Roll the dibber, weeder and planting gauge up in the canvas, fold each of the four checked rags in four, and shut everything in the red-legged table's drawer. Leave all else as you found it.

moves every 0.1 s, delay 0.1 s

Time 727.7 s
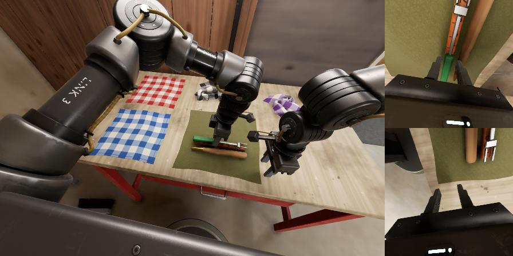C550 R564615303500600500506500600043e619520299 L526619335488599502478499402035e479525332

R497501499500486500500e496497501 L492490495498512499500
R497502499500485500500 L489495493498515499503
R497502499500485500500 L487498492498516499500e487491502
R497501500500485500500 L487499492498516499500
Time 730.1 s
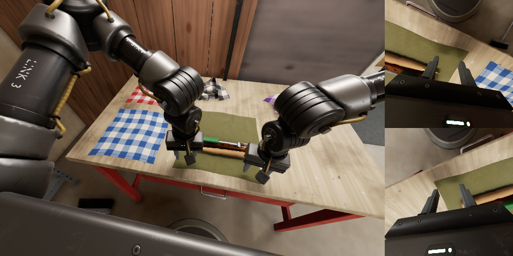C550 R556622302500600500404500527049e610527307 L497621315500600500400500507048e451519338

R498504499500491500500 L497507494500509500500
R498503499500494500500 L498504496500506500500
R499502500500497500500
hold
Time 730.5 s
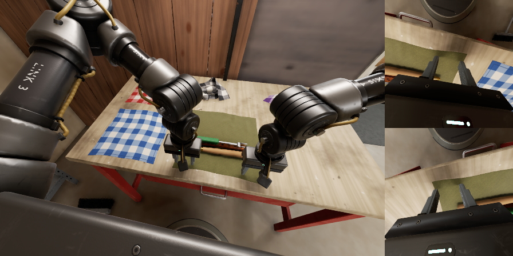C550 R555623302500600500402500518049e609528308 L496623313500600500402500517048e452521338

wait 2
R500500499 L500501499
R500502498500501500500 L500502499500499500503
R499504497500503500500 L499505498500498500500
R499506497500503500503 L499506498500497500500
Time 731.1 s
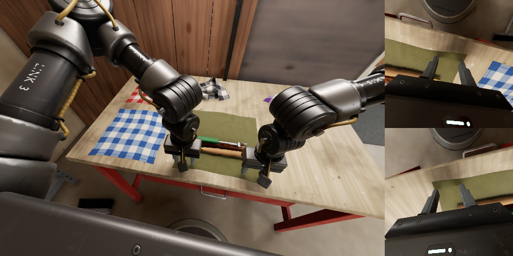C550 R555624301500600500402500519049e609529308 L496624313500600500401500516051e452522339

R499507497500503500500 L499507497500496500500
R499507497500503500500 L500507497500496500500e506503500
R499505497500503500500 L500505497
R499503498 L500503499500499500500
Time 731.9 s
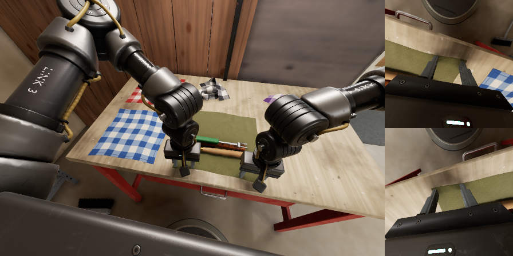C550 R554628299500600500403500524052e608532309 L496628311500600500401500510051e454524339

hold
R500502500 L500502500
R500504500 L500503500
L500503500
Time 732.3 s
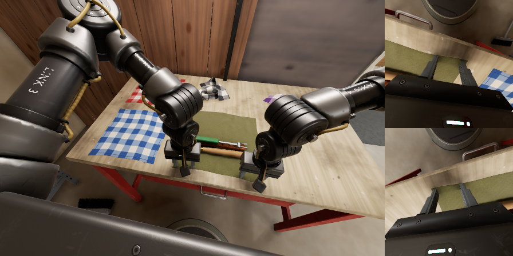C550 R554628300500600500403500524052e608533310 L496628311500600500401500510051e454525339

hold
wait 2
R500501500
R500502500 L500501500
hold
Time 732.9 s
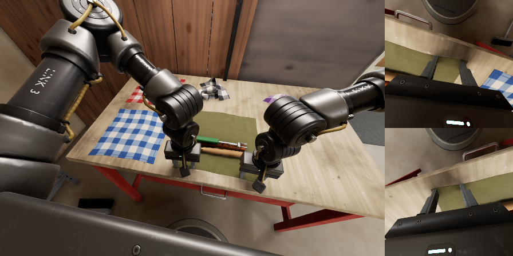C550 R554629300500600500403500524052e608533310 L496629311500600500401500510051e454525339

L500501500
R500501500500501500500
hold
hold
R500502500 L500502500
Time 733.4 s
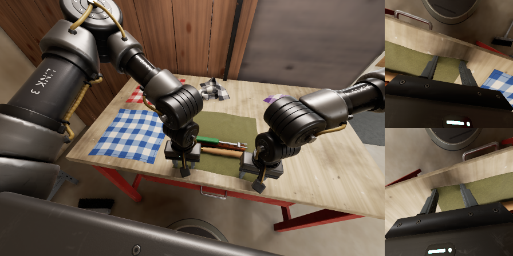C550 R554629300500600500403500525052e608533310 L496629311500600500401500510051e454525339

R500503500 L500503500
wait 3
R500502500500500500494 L500502500500500500495
R499502501 L501502500
R498502501500500500494 L502502500500500500490
R497502501 L503502500
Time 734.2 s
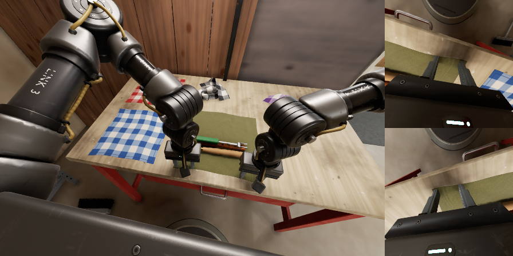C550 R554629300500600500403500525042e608533310 L496629311500600500401500510041e454525339

R497502501500500500495 L503502500500500500495
R497502501 L503502500
R497502501500500500495 L503502500500500500495
R497502501 L504502499
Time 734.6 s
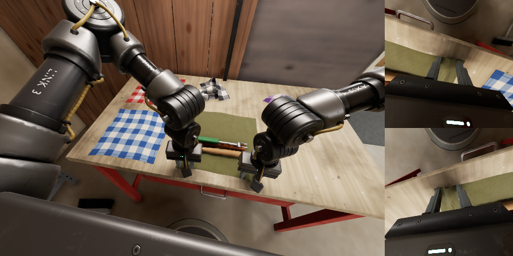C550 R553629300500600500403500525032e606533311 L498629311500600500401500510031e455525339

R497502501500500500495 L504502499500500500495
R497502501 L504502499
R497502501500500500495 L503502500499500500495
R496502501 L503502500
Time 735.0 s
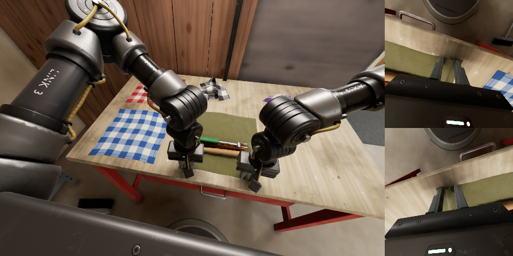C550 R552629300500600500403500525022e605533311 L499629311500600500401500510021e457525339

R496502501500500500495 L503502500500500500495
R496502501 L504502500
R497502501499500500495 L504502500500500500495
R497502501 L504502500
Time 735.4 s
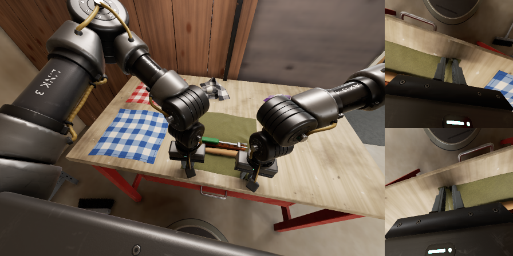C550 R551629301500600500403500525012e604533312 L500629311500600500401500510012e458525339

R497502501500500500494 L503502500500500500494
R496502501500500501494 L503502499500500500494
R496502501 L503502499
R497502501500500500500 L504502500
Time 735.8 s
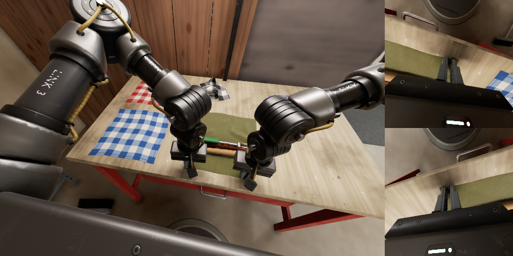C550 R550629301500600500403500525009e603534312 L501629311500600500401500510008e459526339

L503502500
R498502500 L502502500
hold
hold
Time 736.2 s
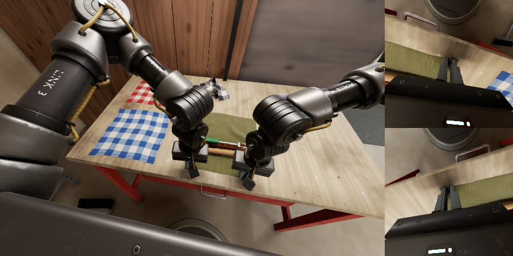C550 R549629301500600500403500525009e602533312 L502629311500600500401500510008e460526338

hold
R500500501 L500500500
R500498502500499500500 L500498501500501500500
R500495504 L501495503
R500491505500498500500 L501491504500502500500
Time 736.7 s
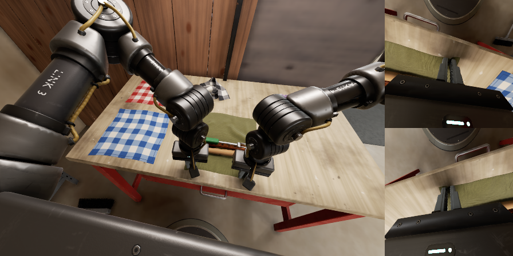C550 R549628301500600500403500524009e602533312 L502628311499600500401499511007e459525338

R501488506499498500500 L501488506
R502486507499498500500e506487495 L501487507499502500500
R502487509499499501500e506487494 L502487509498501500500
R502488510498499501500 L502488510498501500500
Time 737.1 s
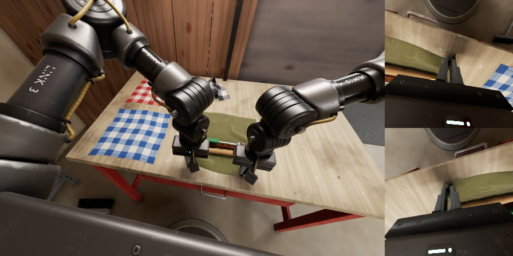C550 R549623304500600499402500521009e604528310 L503623314499600499401499514007e456521338

R502488511497500501500 L502489511497500500500
R501488512497500500500 L502489511497500500500
R502490512497500500500 L502489512497500501500
R502491512497500500500 L502491513497500501500
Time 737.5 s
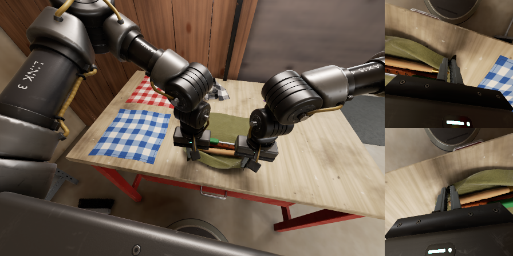C550 R550619309499600495402500521009e606525308 L503619318499600495401500514007e453518337

R503493513496500501500 L503493514496500501500
R503494514496500501500 L503494514496500500500
R503495515496500501500 L503495514496500500500
R503496515496500501500 L502496515496500501500
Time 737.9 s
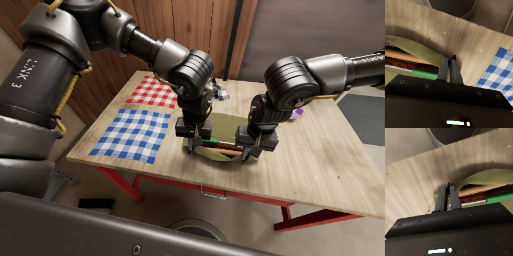C550 R551616315498599490402500521009e607524307 L504616324498599490401500514007e451518337

R503498515496500501500 L502498515496500501500
R503500515496500501500 L503500515495500501500e504500499
R502502515496500500500 L503502515495500501500e505502500
R502503515495500500500 L503502515496500501500
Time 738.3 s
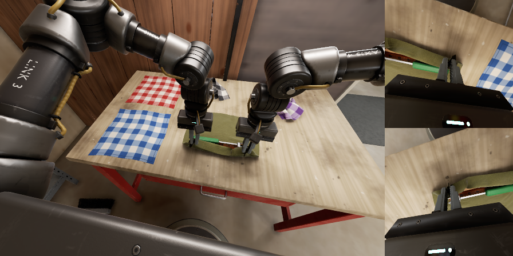C550 R552615321497599484402500521009e606525308 L506615330497598483401499514007e452518337

R502503515496500501500 L502503515496500501500
R503504514496500501500 L502504514496500501500
R503504514497500501500 L503504514497500500500
R503505514497500500500 L503505514497500500500
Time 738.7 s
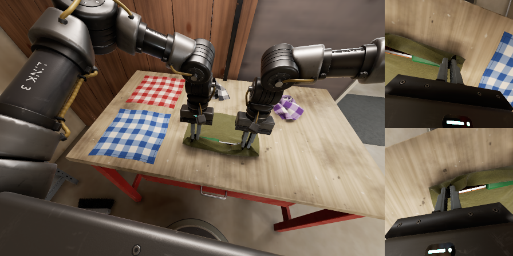C550 R553616327496597477402501521009e603527310 L507617336495597477401499514007e455521338

R502505513497500500500 L502505513
R501504511 L501505511498500501500
R501503508499500500500 L501503508
R501502505499500500500 L501502505499500500500
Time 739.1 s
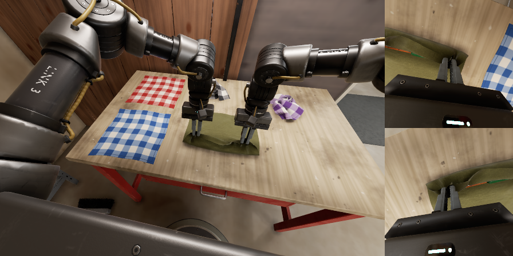C550 R554618332495596474402501521009e600528312 L508618341495596474401499514007e458523338

hold
hold
hold
hold
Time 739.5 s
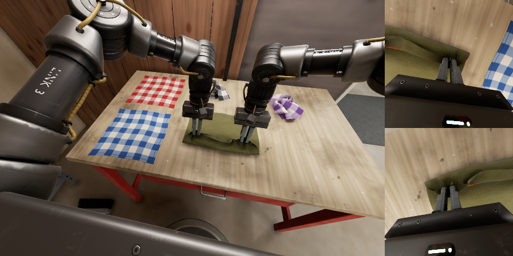C550 R554619333495596473402501521009e599528312 L508619342495596473401499514007e458523338

R500500500499500501500e497496500 L500500500498499501500
R500500501497500501500e495494500 L500500501497499501500
R501500501494500501500e488496503 L500500501494500501500
R500500502491500501500 L500500501492500501500
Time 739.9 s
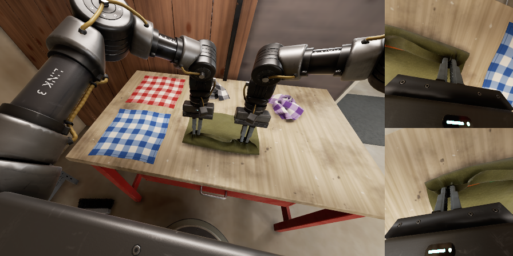C550 R554619333494595469402501521009e597527312 L508619342494595469401498514007e460524338

R501500503489500502500 L501501502489500502500
R501501503488500502500 L501501502488500502500
R501501502489500502500 L500501502489500502500
R500501502491500502500 L500500502491500502500
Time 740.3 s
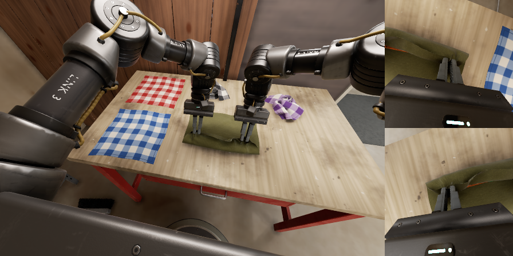C550 R555619334492588454402501521009e588529315 L508619343492589454401498514007e467528337

R500500502493500501500 L500500501493500501500
L501500501496500501500
R499499501498500500500
L500500500499500500500
